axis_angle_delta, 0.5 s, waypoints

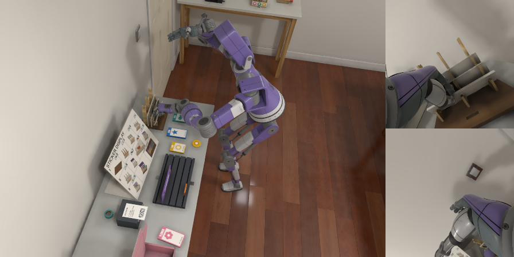R 458 -152 531, 58 81 6, 79 -54 -29, 96, tips 15 -12 123, 21 106 124, 4 106 125, -13 107 122. L 589 16 61, 41 -14 -90, -88 21 -44, 1, tips 14 -39 125, 23 -55 126, 5 -56 125, -10 -43 56. Base. Camera 604 1532 1675, -11 -65 -76, -99 10 5

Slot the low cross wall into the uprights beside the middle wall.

right position: 0.0 0.0 0.0
left position: 0.0 0.1 -0.3; rotation: -0.95 0.20 0.22 0.3; gripper: 0.0; thumb: 0.2 -1.2 -0.4; index: -0.1 0.6 -0.2; middle: 0.0 0.5 -0.2; ring: 0.0 0.0 0.0
base: 0.0 0.0 0.0
